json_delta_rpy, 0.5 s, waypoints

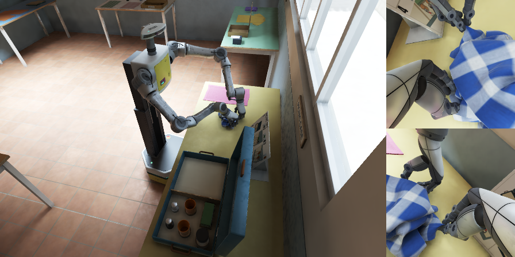R 684 17 70, 1 0 -100, 89 46 1, 0, tips 17 42 135, 26 54 136, 6 53 136, -11 52 132. L 682 177 24, -29 27 -92, -68 62 39, 25, tips 15 -30 134, 25 -71 135, 7 -71 136, -11 -72 132. Base. Camera 933 -1256 1326, -30 63 -71, 92 38 -5

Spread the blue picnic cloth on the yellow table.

{"right": {"position": {"x": 0.2, "y": 0.2, "z": -0.2}, "thumb": {"thumb_x": 6.6, "thumb_y": 43.7, "thumb_z": -24.6}, "index": {"index_x": -8.1, "index_y": -26.9, "index_z": -14.0}, "middle": {"middle_x": -0.9, "middle_y": -13.4, "middle_z": -7.2}, "ring": {"ring_x": 0.0, "ring_y": 0.5, "ring_z": 0.0}}, "left": {"position": {"x": 11.2, "y": -10.0, "z": -4.2}, "rotation": {"roll": 0.1, "pitch": 0.0, "yaw": 0.0}, "grip": 0.25, "thumb": {"thumb_x": -0.1, "thumb_y": -0.2, "thumb_z": 0.0}, "index": {"index_x": -0.1, "index_y": -2.3, "index_z": 0.8}, "middle": {"middle_x": 0.0, "middle_y": 0.1, "middle_z": 0.0}, "ring": {"ring_x": 0.0, "ring_y": -0.1, "ring_z": 0.0}}, "base": {"forward": 0.0, "left": -0.2, "turn_left": 0.0}}
